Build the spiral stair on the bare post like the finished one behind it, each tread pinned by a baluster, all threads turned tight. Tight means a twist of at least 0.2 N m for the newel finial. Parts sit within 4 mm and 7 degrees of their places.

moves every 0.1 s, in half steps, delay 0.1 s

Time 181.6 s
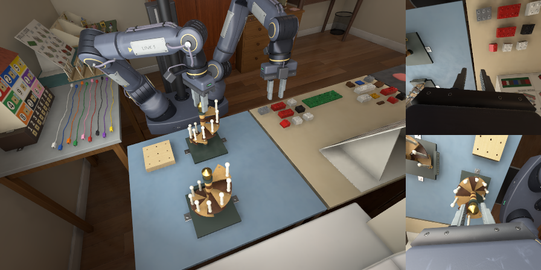C546 R489602385500600500431500572034e413551401 L559611405503598480599500513032e538541492

R498500501500384500500
R498500501500380500500
R498500501500380500500e499528469
R500498502500382500500
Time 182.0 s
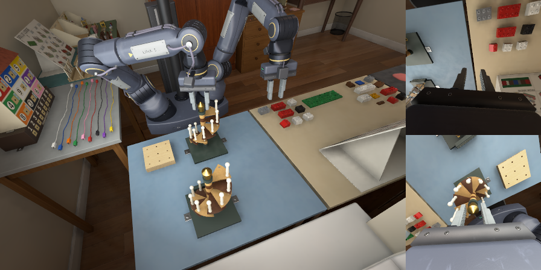C546 R489602385500600500400500498034e412555396 L559611405503598480599500513032e538541492

R500500502500384500500
R500498502500384500500
R498500501500384500500e505532470
R498500501500392498500
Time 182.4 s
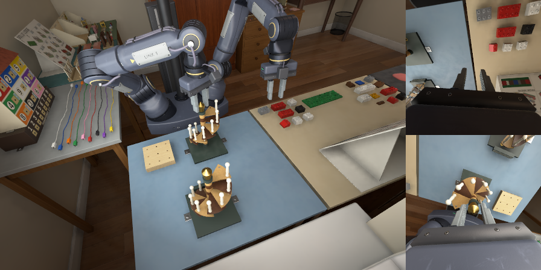C546 R489602385500600500434500425034e413560390 L559611405503598480599500513032e538541492

R498500501500428500500
R498498501500470500500
R500498502
R500498502500500500466
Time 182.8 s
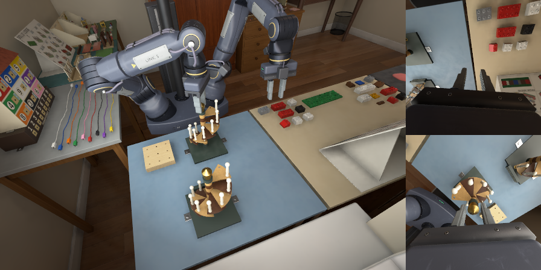C546 R489602385500600500470500405034e414565387 L559611405503598480599500513032e538541492

hold
hold
hold
hold
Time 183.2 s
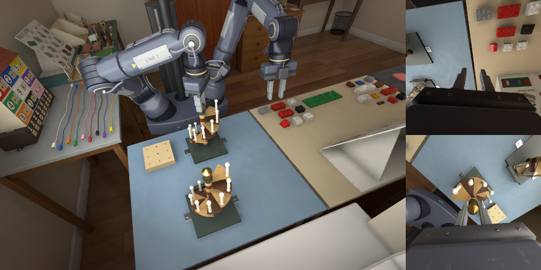C546 R489602385500600500470500404025e414565387 L559611405503598480599500513032e538541492

hold
R498498501500508500500
R498500501500544500500
R498500501500584500500
R498500501500608500500e495476521
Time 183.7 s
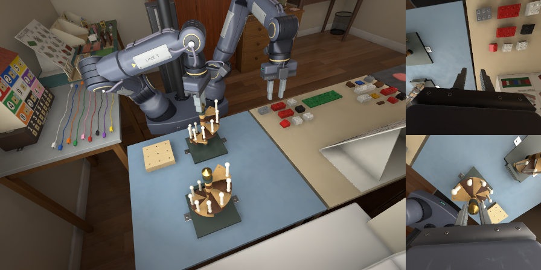C546 R489602385500600500460500408024e414564388 L559611405503598480599500513032e538541492

R498498501500610500500
R498498501500614500500
R498498501500614500500
R498498501500610500500
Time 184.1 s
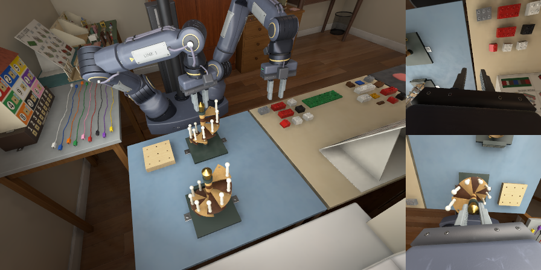C546 R489602385500600500407500463024e413558393 L559611405503598480599500513032e538541492

R498498501500612500500e499480520
R498498501500612500500
R498498501500614500500
R498498501500614500500
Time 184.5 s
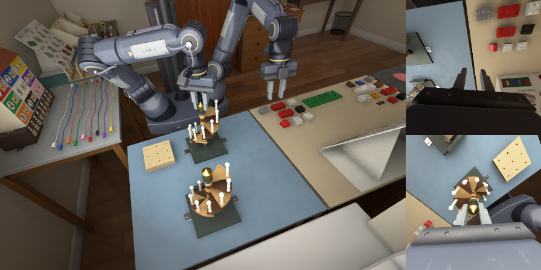C546 R489602385500600500408500538024e412553398 L559611405503598480599500513032e538540492

R498498501500612500500
R498498501500610500500
R498498501500612500500e505488520
R498498501500612500500
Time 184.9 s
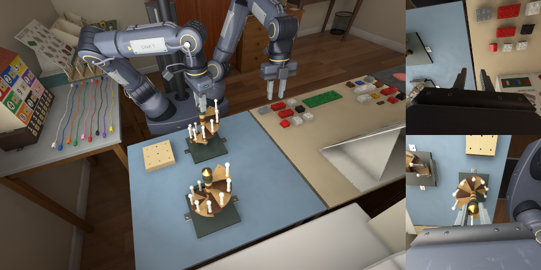C546 R489602385500600500463500593024e413549403 L559611405503598480599500513032e538540492

R498498501500612500500
R498498501500612500500
R498498501500612500500
R498498501500612500500
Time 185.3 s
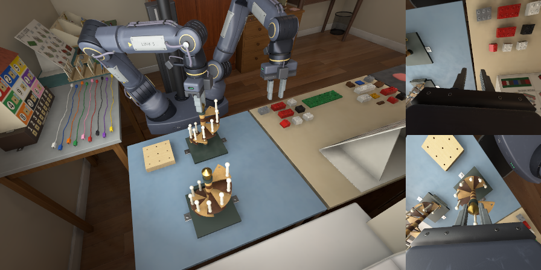C546 R489602385500600500540500592024e414547408 L559611405503598480599500513032e538541492

R498498501500614500500
R498498501500612500500e507494512
R498498501500614500500
R498498501500614500500
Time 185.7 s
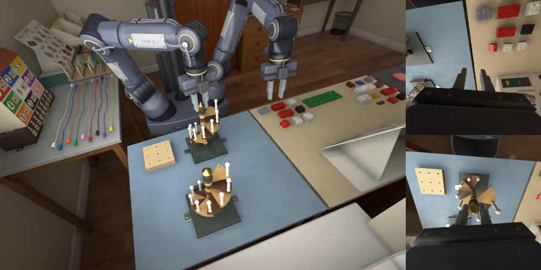C546 R489602385500600500592500538024e415544412 L559611405503598480599500513032e538541492

R498498501500614500500
R498498501500614500500
R498498501500616500500
R498498501500614500500
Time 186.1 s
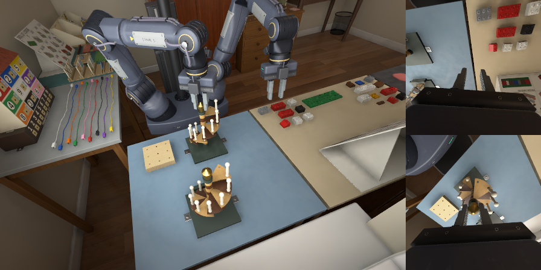C546 R489602385500600500592500461025e417543415 L559611405503598480599500513032e538541492

R498498501500610500500
R498498501500570500500
R498498501500530500500
hold
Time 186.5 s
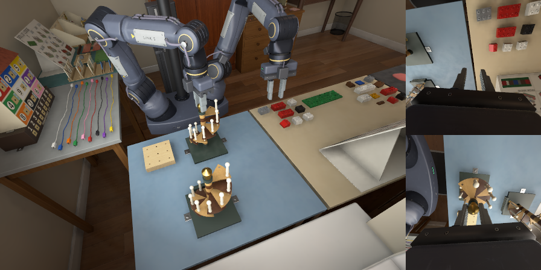C546 R489602385500600500547500412025e418541418 L559611405503598480599500513032e538541492

hold
R498498501500500500514
hold
hold
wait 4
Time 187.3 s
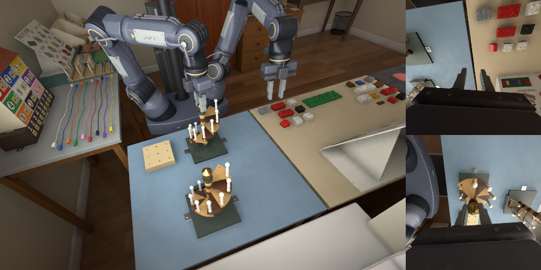C546 R489602385500600500545500411025e418541418 L559611405503598480599500513032e538541492

hold
R498496501
R498486501
R498472501
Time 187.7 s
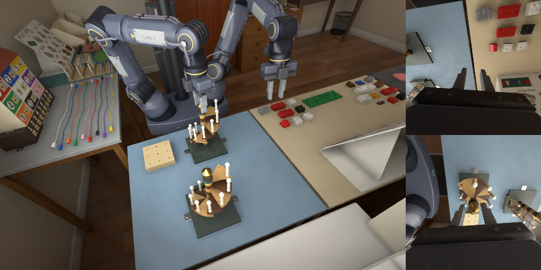C546 R489601385500600500545500411038e418541419 L559611405503598480599500513032e538541492

R494450500
R482436500
R448446495
R414464491
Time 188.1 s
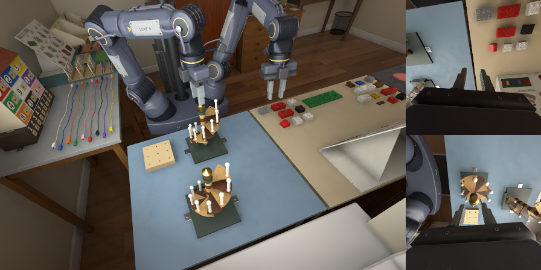C546 R487591385500600500545500411038e418541420 L559611405503598480599500513032e538541492

R392480488
R393484490
R405488491
R419490492
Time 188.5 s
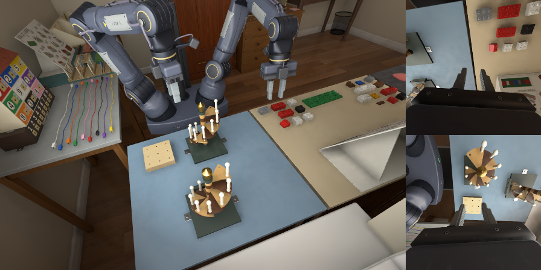C546 R466587383500600500545500411038e404539426 L558611405503598480599500513032e538541492

R444494494
R466496498
R484498500
R491498502
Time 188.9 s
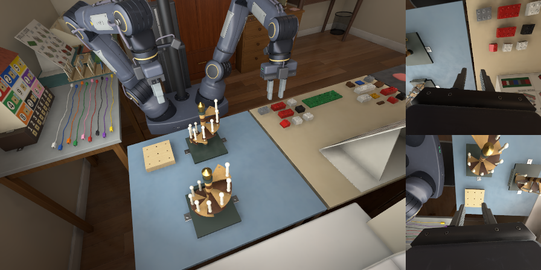C546 R456586381500600500545500411038e397539431 L558611405503598480599500513032e538541491

hold
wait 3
R501498502
hold
hold
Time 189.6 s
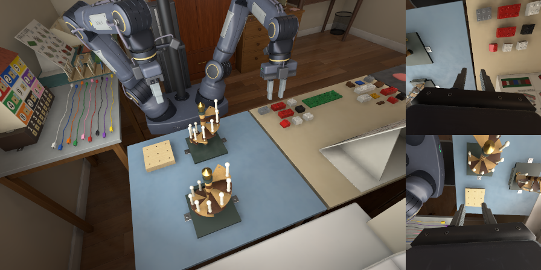C546 R456586381500600500545500411038e396539431 L558611405503598480599500513032e538541491

hold
hold
hold
hold
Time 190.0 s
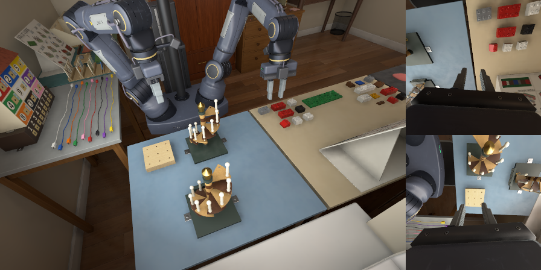C546 R456586381500600500545500411038e396539431 L558611405503598480599500513032e538541492

hold
hold
hold
hold
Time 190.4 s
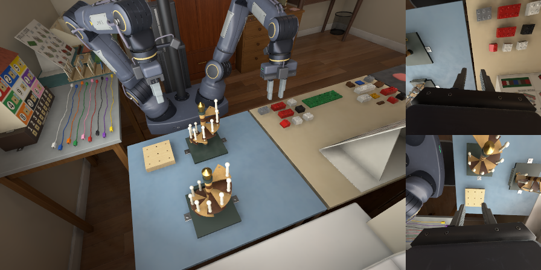C546 R456586381500600500545500411038e396539431 L558611405503598480599500513032e538541492

done
